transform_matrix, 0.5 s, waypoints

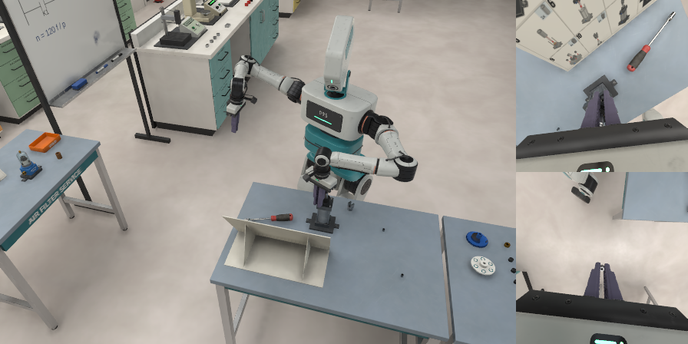R 374 -373 260, 5 -13 -99, 92 39 0, 9. L 416 204 163, 0 0 -100, 2 -100 0, 10. Base. Camera 1393 861 1348, -52 -55 -65, -71 71 -3
right matrix: -0.388 0.920 0.051 0.374 0.911 0.392 -0.127 -0.373 -0.137 -0.003 -0.991 0.260; gripper: 0.009
left matrix: 1.000 0.017 0.000 0.416 0.017 -1.000 -0.004 0.204 0.000 0.004 -1.000 0.163; gripper: 0.010
base: 0.000 0.000 0.000

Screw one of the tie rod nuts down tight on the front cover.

right matrix: -0.389 0.920 0.051 0.374 0.911 0.392 -0.127 -0.373 -0.137 -0.003 -0.991 0.260; gripper: 0.000
left matrix: 0.430 -0.903 -0.002 0.411 -0.903 -0.430 0.000 0.196 -0.001 0.002 -1.000 0.163; gripper: 0.020
